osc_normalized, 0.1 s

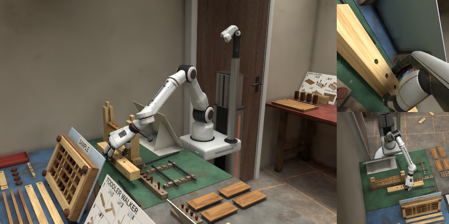R 733 75 851, 1 -47 -88, 100 2 1, 49, tips 23 31 177, 34 102 178, 9 101 178, -14 57 84, -30 57 75. Base. Camera 1351 1583 1595, -52 -81 -29, -84 54 0

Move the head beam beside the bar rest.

[0.034, 0.102, 0.077, -0.002, -0.053, 0.088, 0.49, 0.000, 0.000, 0.000, 0.000, 0.000, 0.000, 0.000, 0.000, 0.000, -0.006, 0.004, -0.010, -0.003, 0.006, -0.012, 0.000, 0.000, 0.000]
